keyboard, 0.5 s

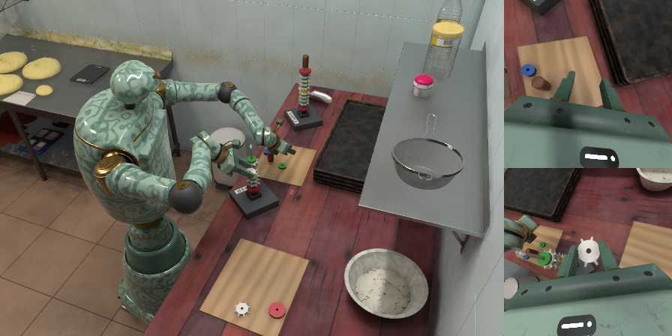R -52 1021 1147, 72 69 12, 12 5 -99, 37. L 110 1170 1445, 52 71 48, 67 1 -74, 47. Base. Camera 2120, -3 66 75, 100 4 0

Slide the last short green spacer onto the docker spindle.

R> a7 r39 w83 i1 x3 L> a10 f43 w27 q20
